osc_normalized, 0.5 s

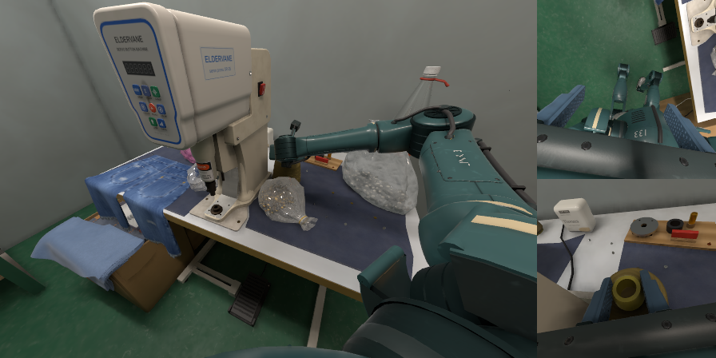R 577 -427 873, 64 -55 -53, -65 -76 1, 38. L 316 156 1237, 0 0 -100, 0 -100 0, 110. Base. Head -32 35. Camera 104 -47 1191, 69 -43 -57, -53 -85 0

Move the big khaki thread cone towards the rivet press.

[-0.002, 0.000, -0.005, 0.006, 0.006, -0.002, -0.05, 0.000, 0.000, 0.000, 0.000, 0.000, 0.000, -1.00, 0.000, 0.000, 0.000, 0.000, 0.000]
